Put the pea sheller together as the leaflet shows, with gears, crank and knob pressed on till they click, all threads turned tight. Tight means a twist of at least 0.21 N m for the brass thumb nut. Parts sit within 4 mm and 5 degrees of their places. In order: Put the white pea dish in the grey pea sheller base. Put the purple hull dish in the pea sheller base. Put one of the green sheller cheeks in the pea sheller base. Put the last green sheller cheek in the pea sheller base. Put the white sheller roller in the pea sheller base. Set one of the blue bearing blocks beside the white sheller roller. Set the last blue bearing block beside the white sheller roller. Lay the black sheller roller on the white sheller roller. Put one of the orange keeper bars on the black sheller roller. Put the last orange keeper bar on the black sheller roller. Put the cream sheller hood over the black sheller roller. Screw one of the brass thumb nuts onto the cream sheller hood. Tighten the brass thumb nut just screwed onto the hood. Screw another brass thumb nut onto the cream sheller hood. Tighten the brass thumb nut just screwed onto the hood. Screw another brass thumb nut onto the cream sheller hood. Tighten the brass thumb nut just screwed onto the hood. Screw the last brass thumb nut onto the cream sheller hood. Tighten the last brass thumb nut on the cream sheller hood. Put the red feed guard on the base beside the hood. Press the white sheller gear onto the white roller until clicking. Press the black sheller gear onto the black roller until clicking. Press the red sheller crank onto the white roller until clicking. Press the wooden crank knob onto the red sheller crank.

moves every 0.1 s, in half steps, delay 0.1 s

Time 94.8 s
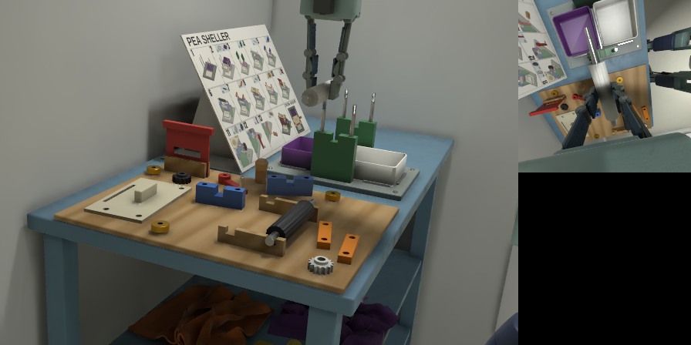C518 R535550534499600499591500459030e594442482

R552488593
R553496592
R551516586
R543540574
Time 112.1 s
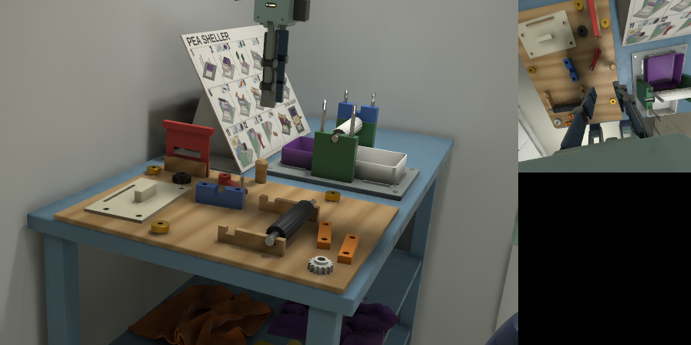C518 R506555518500600500531500595040e578450488

R437534427499496501500
R443556436499496501500
R455574449
R472580469500498503500
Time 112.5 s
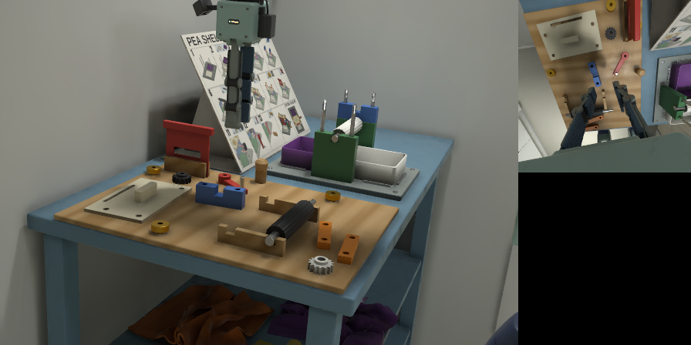C518 R492565503500600499528501596040e567457486

R488572484
R497558494
R499538499
R500522500500500500500
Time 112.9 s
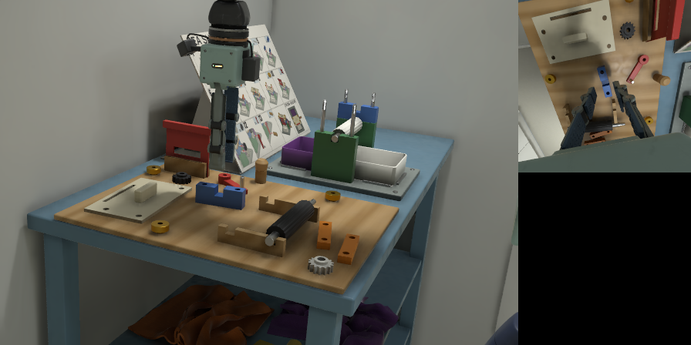C518 R490580499499600499528501596040e561462487

R501508501
hold
hold
R500500500
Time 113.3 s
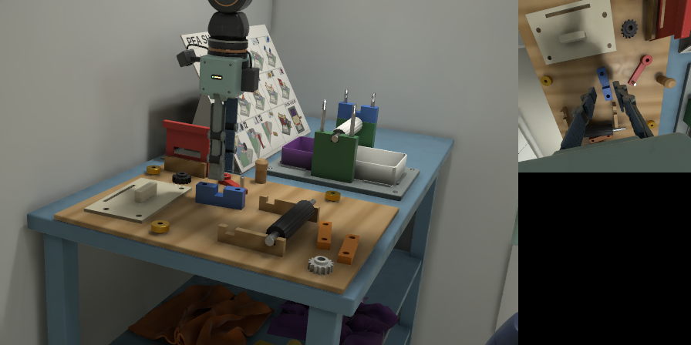C518 R490581500499600499528501596040e561462487

hold
hold
R500512500
R501524501
R500536503
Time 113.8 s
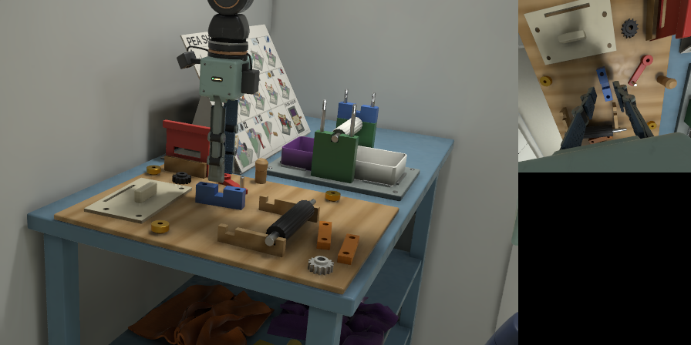C518 R490584500499600499528501596040e560463487

R499542501500498500500
R499536499
R500524500
hold
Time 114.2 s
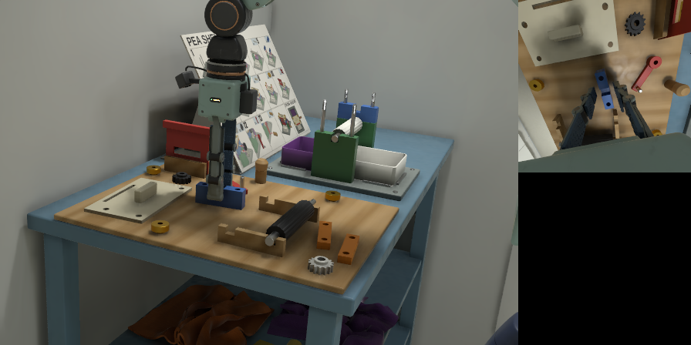C518 R490591500499600499527501596040e557467488

R500504500
R500500500
R500500500500500500460
hold
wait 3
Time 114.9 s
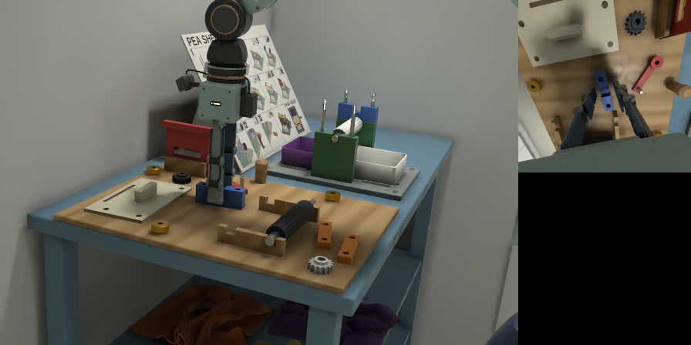C518 R490592500499600499527501596040e557467488

hold
hold
hold
hold
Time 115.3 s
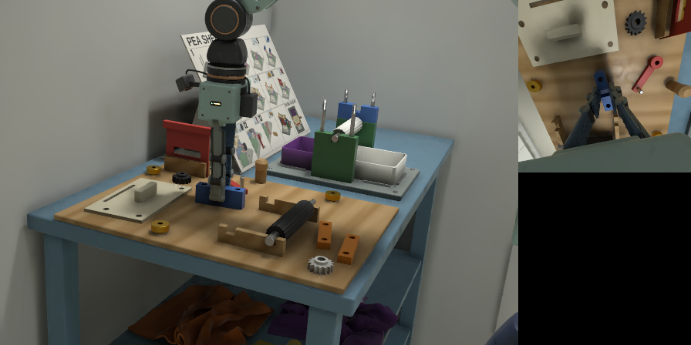C518 R490592500499600499527501596020e557467488

hold
hold
hold
R500486500
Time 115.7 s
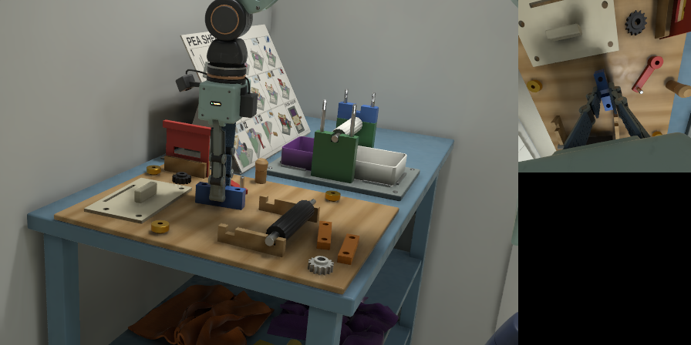C518 R490592500499600499527501596019e557467488

R501470501
R511452509500502500500
R527442521
R549438539500504500500
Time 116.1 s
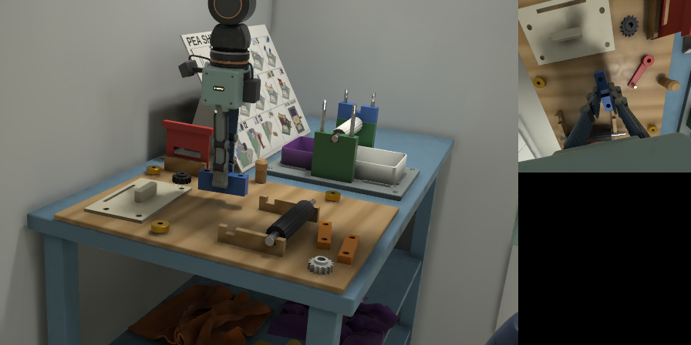C518 R492582502499600499528501596019e562461488

R566444556499506499500
R576448564499506499500
R576448564500506497500
R575448562500506497500
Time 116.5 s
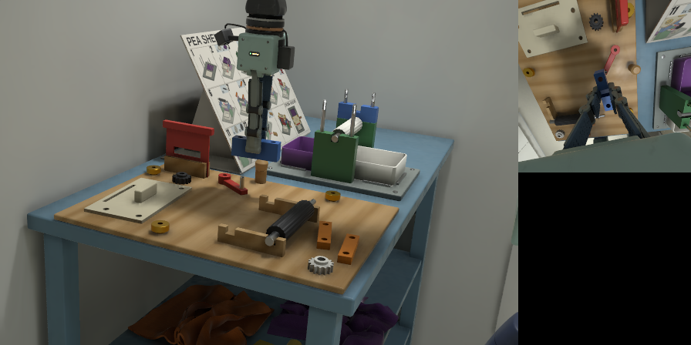C518 R506572513499600499532501595019e573454489

R576448564500506497500
R577448565500506500500
R577448562500506500500
R576448564500506497500
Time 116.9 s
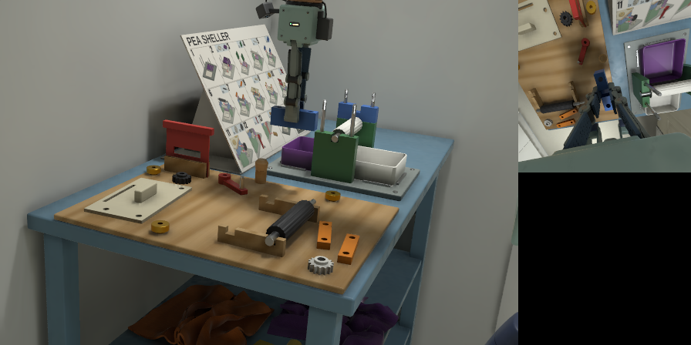C518 R525559529499600499536501593019e589446489

R575450562500506497500
R566454556501506499500
R556464547501506499500
R539482535
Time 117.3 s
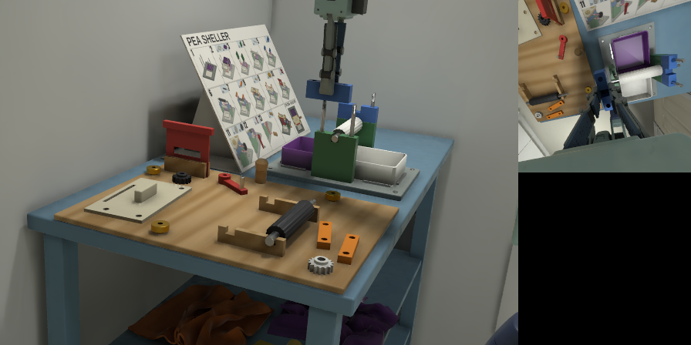C518 R538550540499600500540501592019e596443488

R526500523
R514508512
R505510503
R500508500
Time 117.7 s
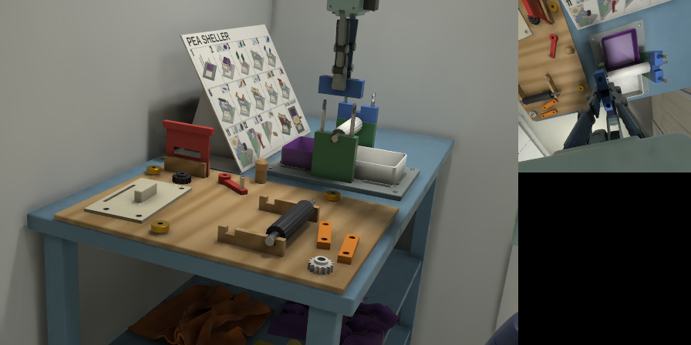C518 R543550544500600500541500591019e598443488

hold
R500500500
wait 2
R500502500499502501500
R501506499
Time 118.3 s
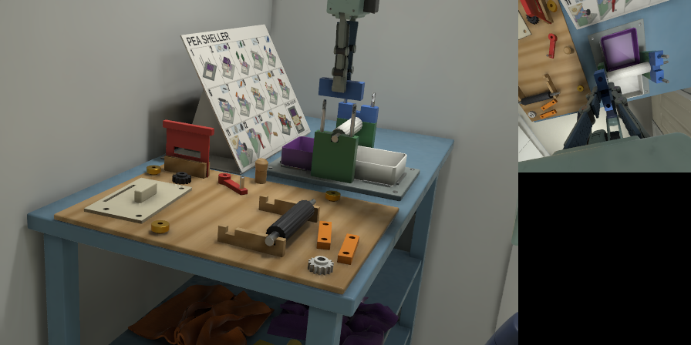C518 R543551544499600499541501591019e598443489

R501510499
R499510499
R499510499
R500510500
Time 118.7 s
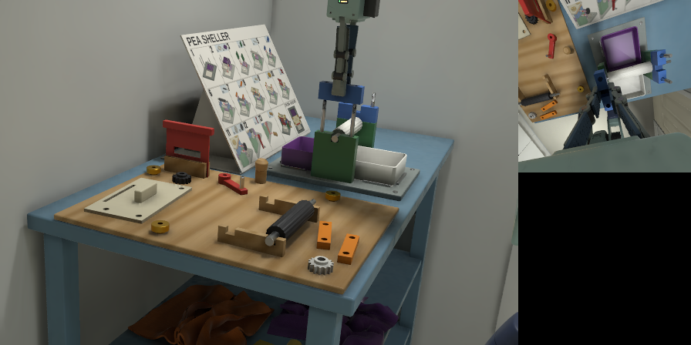C518 R543553544499600499542501591019e598443489

R500510500
R500510500
R500510500
R500510500
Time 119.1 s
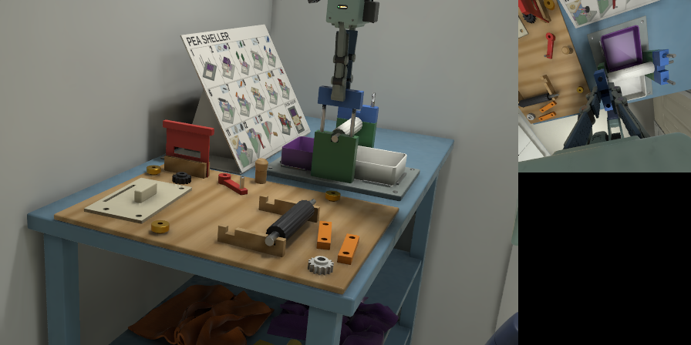C518 R543555544499600499542501591019e597444490

R500510500
R500510500
R500510500
R500510500
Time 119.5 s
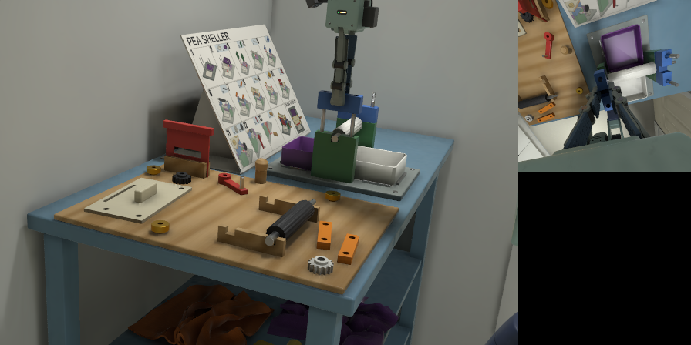C518 R543558544499600499542501591019e596444491

R500508500
hold
hold
R501508499
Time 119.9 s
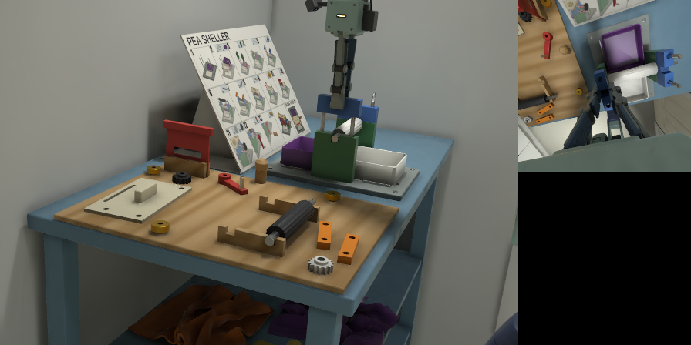C518 R543559544499600499542501591019e596444491

R501518499
R500530500
R500536500
R500534500
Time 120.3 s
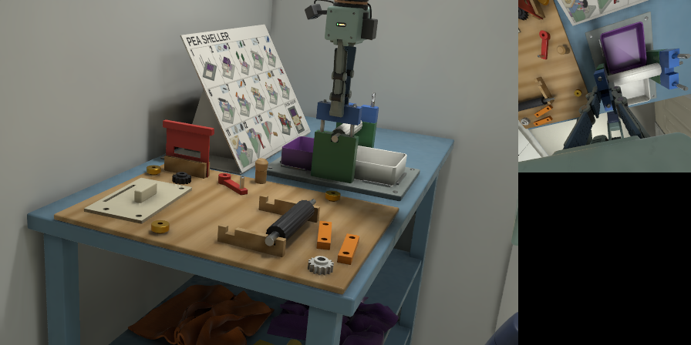C518 R543563544499600499542501591019e595445492

R500524500
R500514500
R500510500
hold
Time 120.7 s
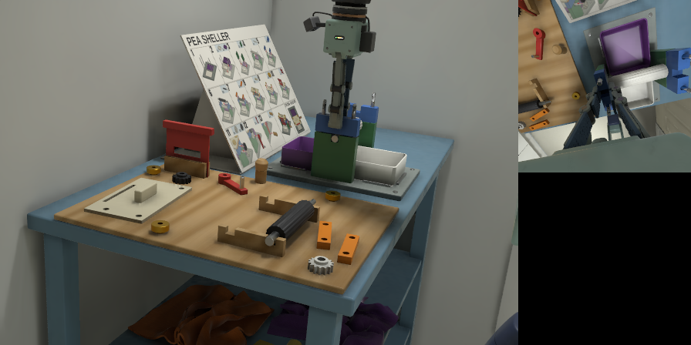C518 R543569544499600499542501591019e592447495

hold
R500502500500502500521
hold
R500500500500500500500
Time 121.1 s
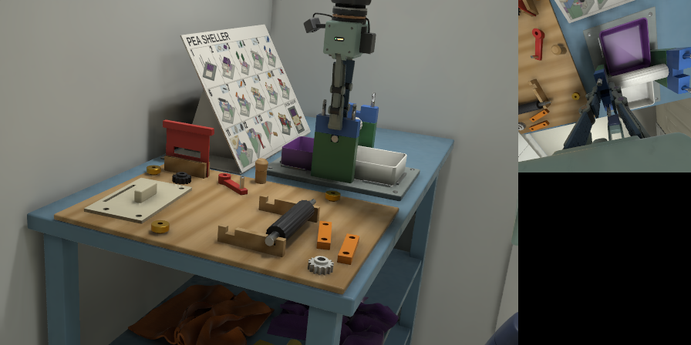C518 R543569544499600499543501591028e592447495

hold
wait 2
R500498500
R500488500
R499472499
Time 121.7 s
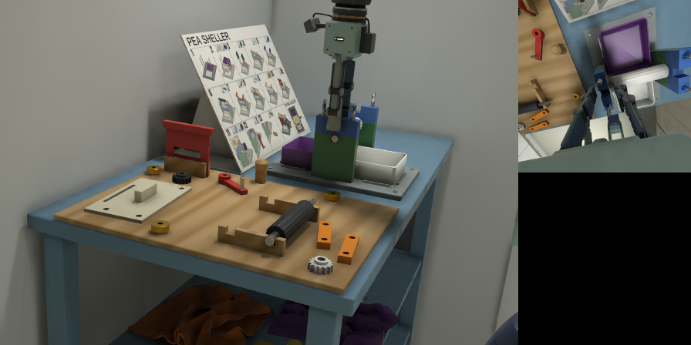C518 R543569544499600499542501591040e593446495

R497446494500504500500
R494426484500510500508
R489434464500522500500
R480454445500534500500
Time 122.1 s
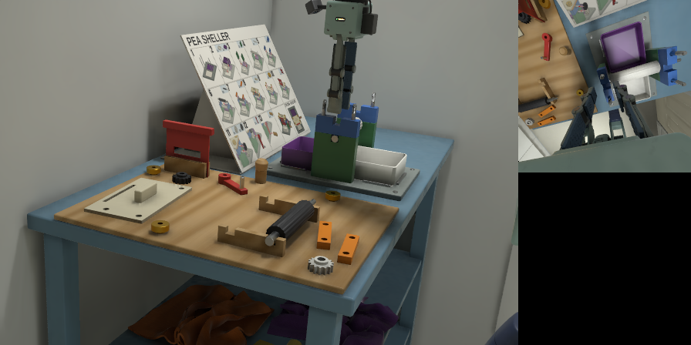C518 R542556542499600500547501588043e598443487

R473488422499546499500
R469518409499556499500
R466536402499560499500
R466538402499560501500
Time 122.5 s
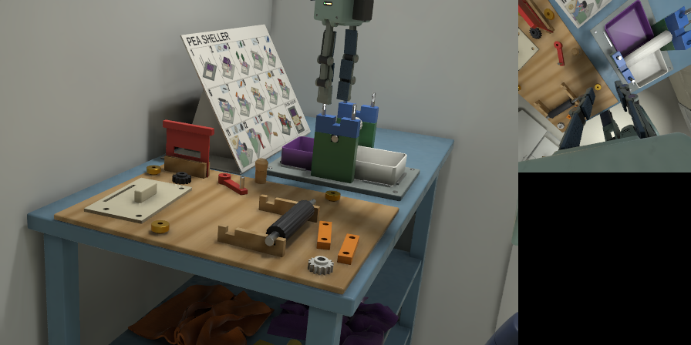C518 R537554527499600500572501569048e598441481

R466540399499562501500
R467538403497562500500
R467540401497562500500
R466540402500560500500
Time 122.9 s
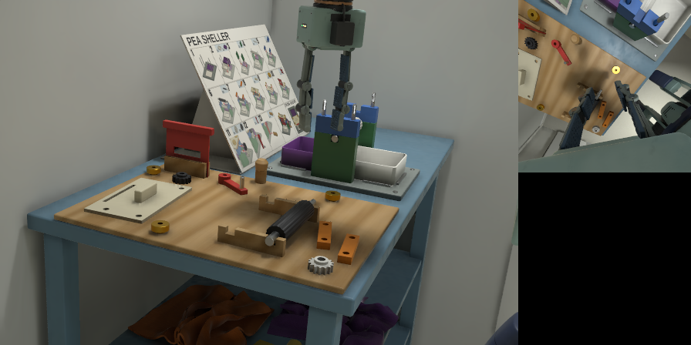C518 R529564502500600499597501524048e593442476

R467540403500560500500
R467540403499560501500
R472534415499554501500e467512484
R476530428499546501500
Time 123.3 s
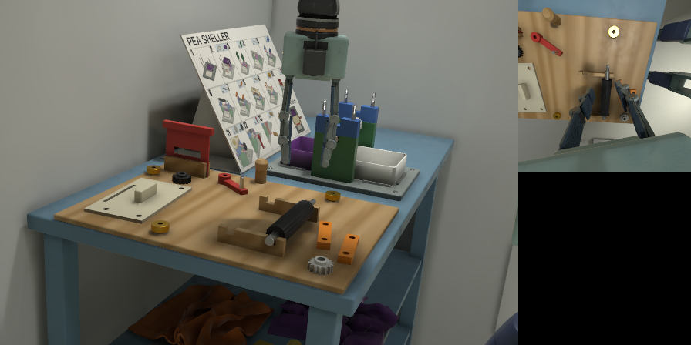C518 R522572481500600500598500480048e585444471

R481530449499532501500
R489530467499520501500
R494522484499510501500
R499514496
